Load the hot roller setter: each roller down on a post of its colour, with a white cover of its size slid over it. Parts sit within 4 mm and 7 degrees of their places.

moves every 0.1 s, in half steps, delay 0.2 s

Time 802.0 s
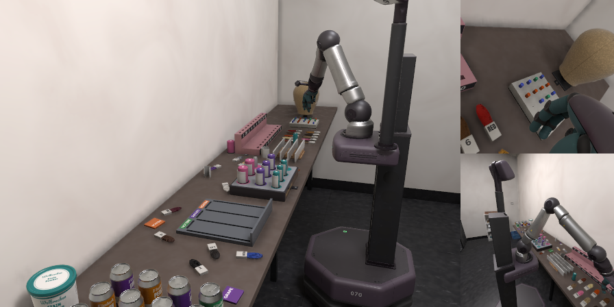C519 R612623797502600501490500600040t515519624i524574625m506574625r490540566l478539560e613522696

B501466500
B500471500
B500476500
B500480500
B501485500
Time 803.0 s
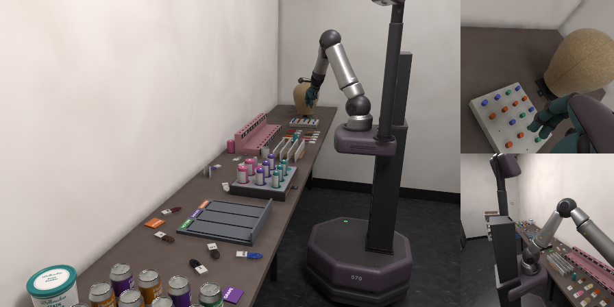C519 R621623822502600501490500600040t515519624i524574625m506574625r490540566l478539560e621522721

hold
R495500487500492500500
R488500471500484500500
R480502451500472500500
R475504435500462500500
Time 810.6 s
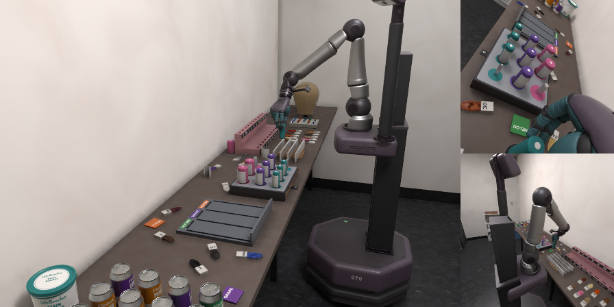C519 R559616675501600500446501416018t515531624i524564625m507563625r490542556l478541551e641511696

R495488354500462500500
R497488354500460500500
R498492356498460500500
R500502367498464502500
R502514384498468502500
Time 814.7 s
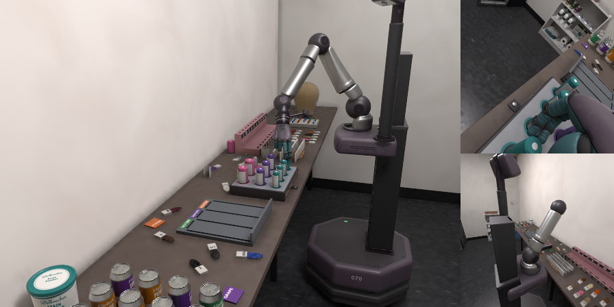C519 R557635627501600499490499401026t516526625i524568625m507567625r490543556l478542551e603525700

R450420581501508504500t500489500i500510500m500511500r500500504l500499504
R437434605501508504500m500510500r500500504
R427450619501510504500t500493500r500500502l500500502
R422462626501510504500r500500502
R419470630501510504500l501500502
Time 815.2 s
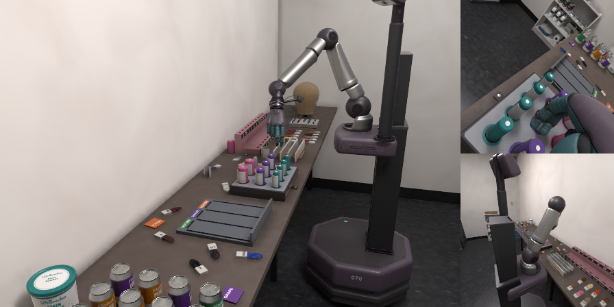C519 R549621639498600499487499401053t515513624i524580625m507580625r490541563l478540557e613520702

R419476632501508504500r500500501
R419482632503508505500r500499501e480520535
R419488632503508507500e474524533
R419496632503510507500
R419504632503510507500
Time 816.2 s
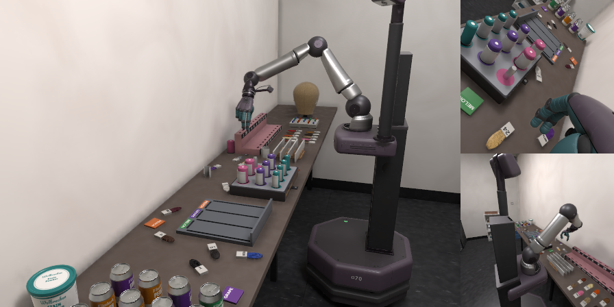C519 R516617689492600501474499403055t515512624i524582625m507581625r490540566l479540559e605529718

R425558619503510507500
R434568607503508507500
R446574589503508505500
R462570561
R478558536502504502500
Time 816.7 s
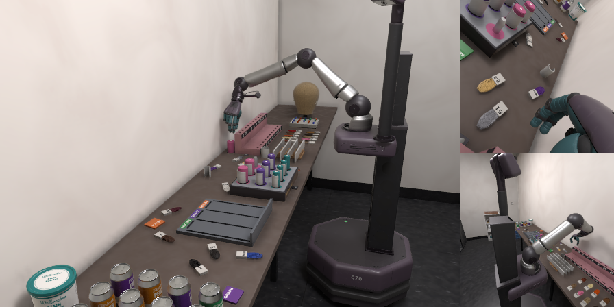C519 R501627712489599503468500405055t515512624i524582625m507581625r490540566l479540559e594543727

R490538516
R498520508502502502500
hold
hold
hold
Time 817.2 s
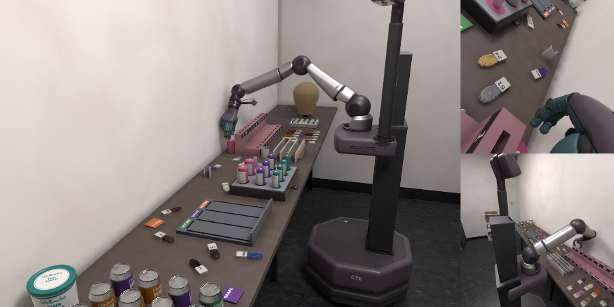C519 R496637718488599504466500406055t515512624i524582625m507581625r490540566l479540559e589552731

hold
hold
R502498498
hold
R501498496
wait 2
R502500500
hold
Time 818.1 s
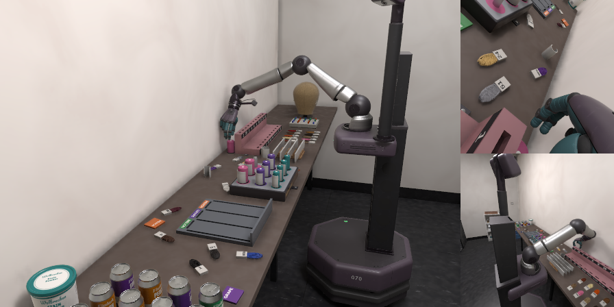C519 R496637718488599505466500406055t515512624i524582625m507581625r490540566l479540559e590552731

hold
R505512503
R507526506
R507540506
R505544503t500505500i499495500m500495500
R502542500
R502534500500500500500t500505500i500495500
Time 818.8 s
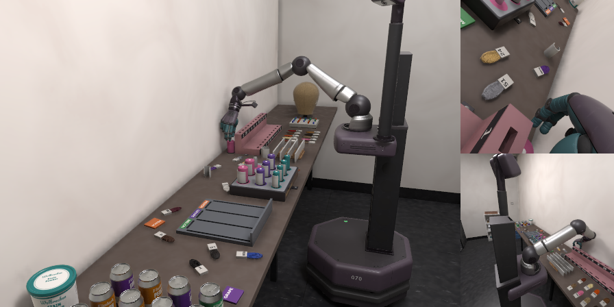C519 R497640719488599505466500406055t515512624i524582625m507581625r490540566l479540559e589553731

R502522500t500504500i500495500m500496500
R502510500t500504500i500495500m500496500
Rt500504500i500495500m500496500
Rt500504500i500495500m500496500
Rt500504500i500495500m500496500
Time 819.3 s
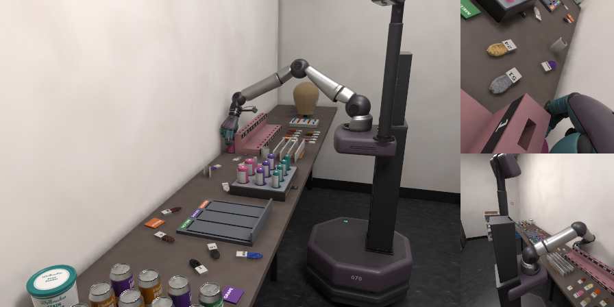C519 R497647719488599505466500406041t515519624i524574625m507574625r490540566l479540559e588556733

Rt500499500i500501500m500496500
Rt500503500i500499500m500499500
Rt500510498i499496499m500498499r500500498l500500499
Rt501515497i499493499m500496499r500500497l500500497
Rt501511498i499495499m500496499
R502496498t501511498i500494499m499495499r500500497l501501498
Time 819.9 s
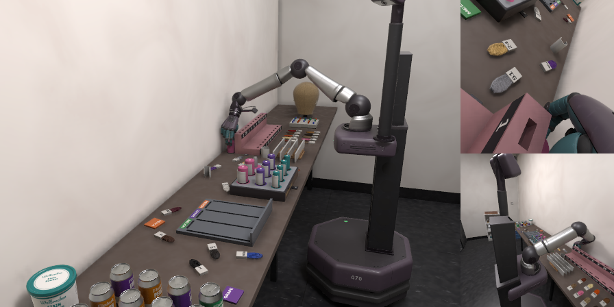C519 R497647719488599505466500406035t515521624i524570625m507571625r490540565l479540559e588556733

R502476498m499494498r500500497l501501498
R502450498500502500500l501501498
R502412498500504500500i499493499r500500497l500500498
R503382495500506500500t501512498l500500498
R504362489500506500500t501513497i499493498m500494498r500501497l500500498
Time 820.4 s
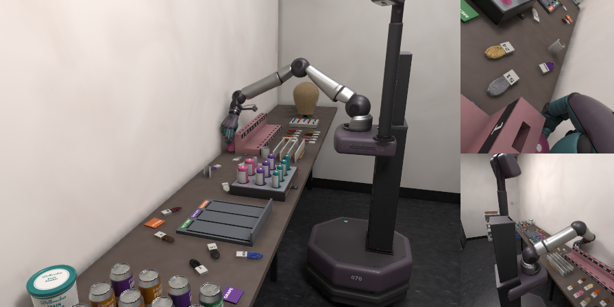C519 R497643719488599505465500406034t515522624i524570625m506571625r490540560l479541555e588555732

R509352479500508500500t501515497i499492498m500493498l500501498
R511350468500508500500l500501498
R516352456500508500500r500501499
R521360439500508500500
R527370422500508500500e546430440
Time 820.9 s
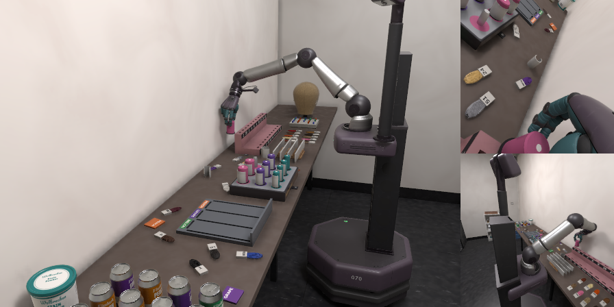C519 R498617715488599505461500408034t515522624i524570625m506570625r490541557l478542552e595543727

R536390401500508500500r499501499
R540412382500508500500
R545438368500510500500
R546460361498510500500
R549480357498510500500
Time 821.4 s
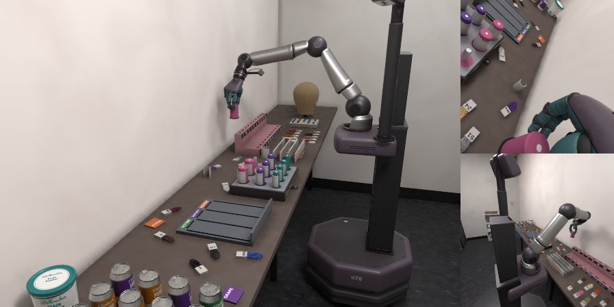C519 R504594698488599506456500410034t515522624i524570625m506570625r490542556l478542551e604529716

R550496355500508500500
R551514356500508500500
R549528357500508500500
R548542361500508500500
R547554365500508500500
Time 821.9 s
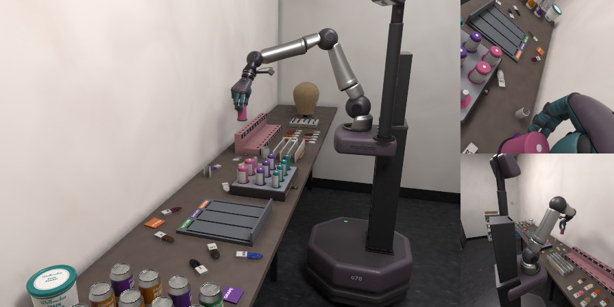C519 R513592670489599507450500413034t515522624i524570625m506570625r490542556l478542551e613520704

R546568371500508500500
R542580380500508502500
R536590399500508502500
R529594422500508502500
R521584449
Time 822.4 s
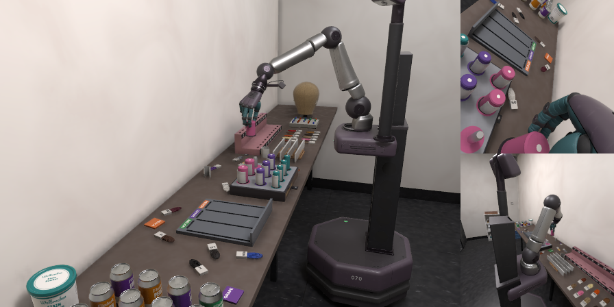C519 R521605644489599508446501416034t515522624i524570625m506570625r490542556l478542551e615518695

R514566472
R509542488498502500500
hold
hold
hold
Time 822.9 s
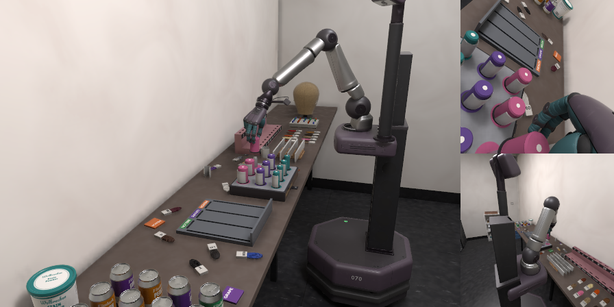C519 R524619636489599508443500418034t515522624i524570625m506570625r490542556l478542551e609520691

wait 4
R502496502
hold
hold
R503514503
R503530503500500498500
R503542503
R502544502
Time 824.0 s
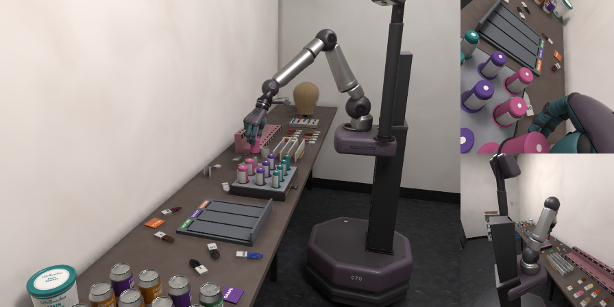C519 R524619636490599507443500418034t515522624i524570625m506570625r490542556l478542551e609521692

R502544502
R502542502
R502544502
R502542502
R504540501
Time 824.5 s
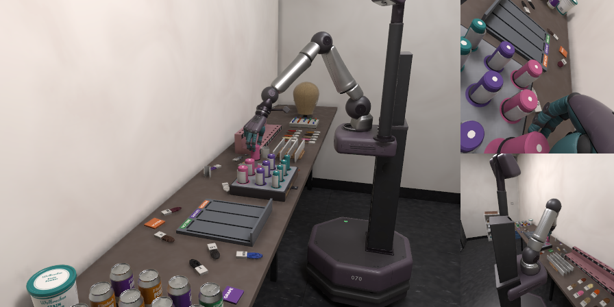C519 R524628636491599507443501418034t515522624i524570625m506570625r490542556l478542551e604524692

R504534501
R504524501
R502512502
hold
R502500502
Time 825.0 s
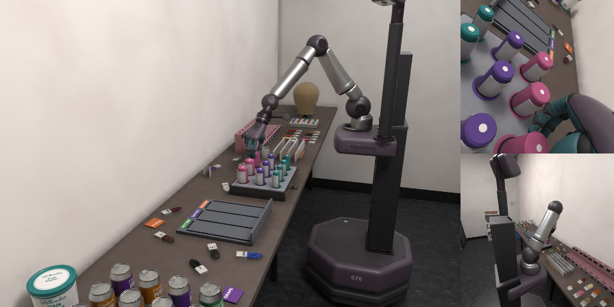C519 R524636636491599507443501418034t515522624i524570625m506570625r490542556l478542551e599527693

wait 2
R500498502t501508499i499496499m500497499
R500496502t499500500i500499500m500499500
Rt500498500i500502500m500502500
R500492502t500496500i500504500m500504500
R500476502t500493500i500509500m500509500r500499502l500499501
R500456502500502500500i500508500m500507500r501497503l500500503
R485442501498512500500t500497500i500505500r500499506l500499503
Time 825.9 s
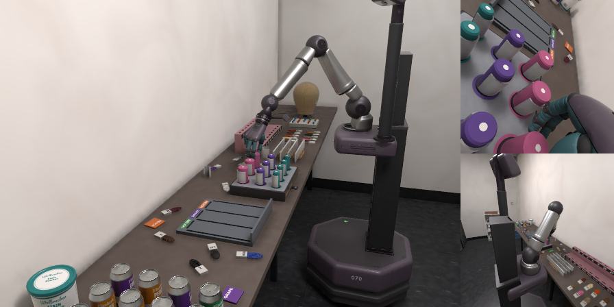C519 R524636636491599507443501418039t515519625i524572625m506572625r490542556l478542551e599527693

R469440500498524500500t500502500i500499500m500499500r500499504l501498506
R445456500497536497500r500500503
R424478500497544497500r500500502l500500503
R412496501497548497500r500500502l500500502
R405510502497550497500r500500502
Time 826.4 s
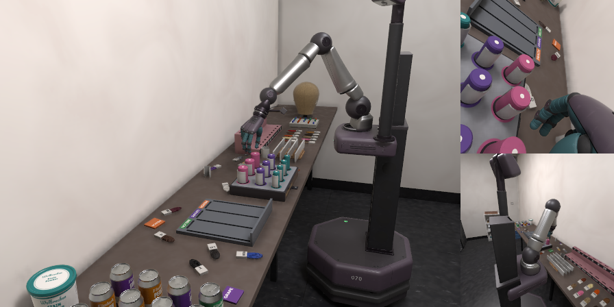C519 R520627636492599507435500424048t515516625i524578626m506578625r490540562l479539557e603524689

R405514502496550499500r500500502
R405518502496550499500r500500502
R406518500496550499500
R406520500496550501500
R405520502496550501500e460570410
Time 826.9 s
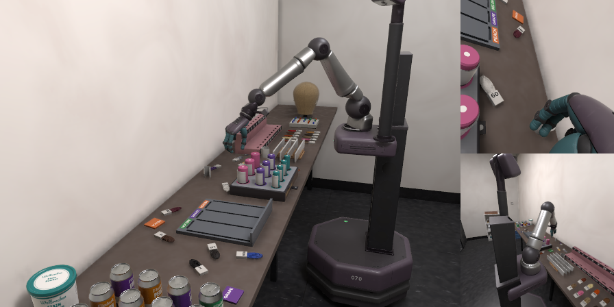C519 R502629637497600506414501449046t515516625i524577626m506577625r490540565l478539559e597530674

R407520503496550501500
R407522503496550501500
R410524499496548501500
R420530499496546501500
R433534500495542503500
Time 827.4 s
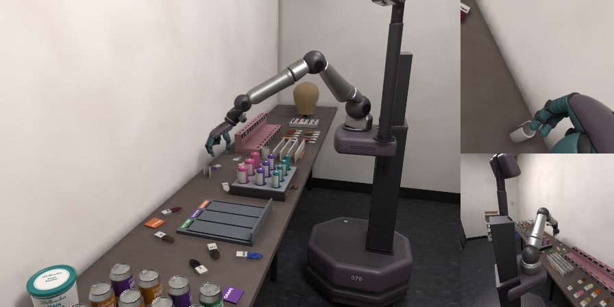C519 R483633637500600503402501481046t515516625i524577626m506577625r490540566l478539559e588543658

R455534499495532503500
R473530500497524503500
R488520499
hold
hold
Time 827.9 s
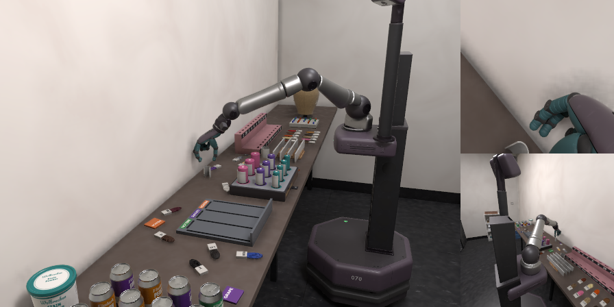C519 R470640637500600500400500507046t515516625i524577626m506577625r490540566l478539559e581559650

R502500502500502500500
hold
hold
hold
R506516501
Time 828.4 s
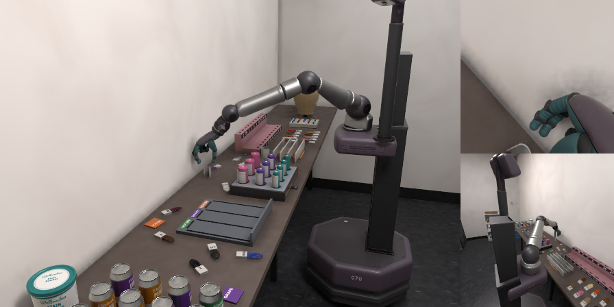C519 R469641636500600500401500510046t515516625i524577626m506577625r490540566l478539559e581561648

R508534502t500505500i500495500m500495500
R508546502
R504546501t500505500i500494500m500495500
R503532503498500500500t500505500i500494500m500495500
Rt499505500i500494500m500495500
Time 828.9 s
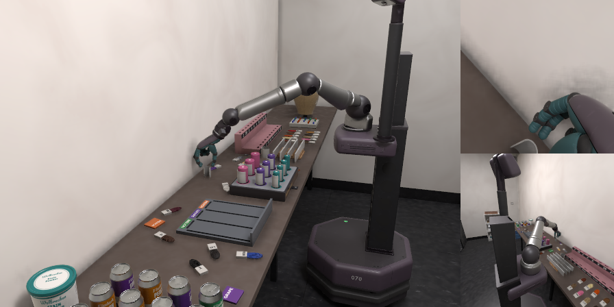C519 R470647637500600500401500511038t515520625i524573626m506573625r490540566l478539559e581563648

Rt499505500i500494500m500495500
R502500500t500505500i500494500m500495500
Rt500500499i500499500m500498500
Rt501509498i499496499m500497499r500500499
Rt502518495i499493497m500494497r500500497l501500497
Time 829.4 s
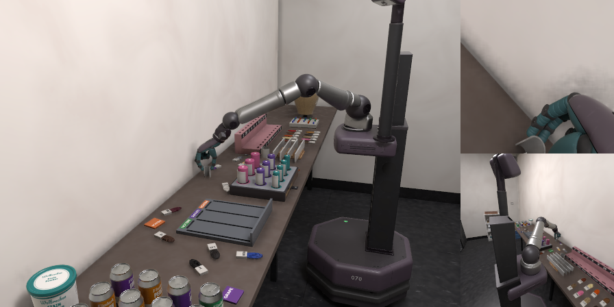C519 R470650637500600499401500510027t515524625i524565626m506567625r490540566l478539559e580564648

Rt502524493i498490496m500492496
Ri498489497m500491497r500500497
Rr500500497l501501498
R502494500500498500500l501501498
R504474501500496500500r500500497l500500498
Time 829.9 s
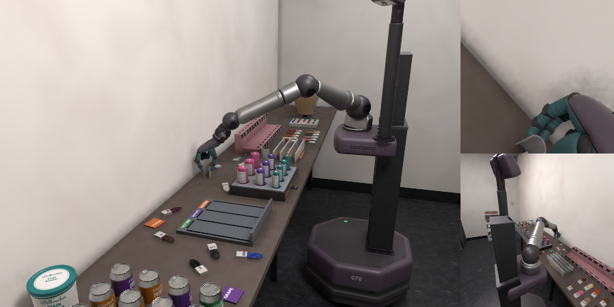C519 R470650637500600499401500511025t515527624i524566625m506567625r490540562l479539556e580564648

R506450501500492500500m500490496l500500498
R518416500500480500500r500501497l500500498
R533392499500466500500
R558382496500456500500t503521494r500501498l500501498
R579382492500450500500
